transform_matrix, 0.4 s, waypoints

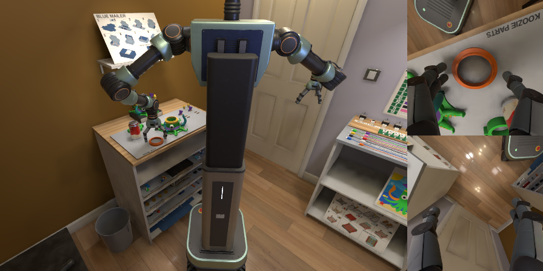R 424 -591 1078, 0 0 -100, 0 100 0, 126, tips 0 -75 146, 12 74 147, -12 74 147. L 181 415 905, 0 0 -100, -43 90 0, 102, tips 0 60 145, 12 -59 147, -12 -59 147. Base. Camera -896 74 1625, 84 3 -54, 4 -100 1
right matrix: -1.000 0.000 -0.002 0.424 0.000 1.000 0.001 -0.591 0.002 0.001 -1.000 1.078; gripper: 0.126; thumb: 0.000 -0.075 0.146; index: 0.012 0.074 0.147; middle: -0.012 0.074 0.147
left matrix: -0.901 -0.433 0.003 0.181 -0.433 0.901 0.002 0.415 -0.003 0.001 -1.000 0.905; gripper: 0.102; thumb: 0.000 0.060 0.145; index: 0.012 -0.059 0.147; middle: -0.012 -0.059 0.147
base: 0.000 0.000 0.000

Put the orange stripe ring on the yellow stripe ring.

left matrix: -0.901 -0.433 0.003 0.181 -0.433 0.901 0.002 0.415 -0.003 0.001 -1.000 0.889
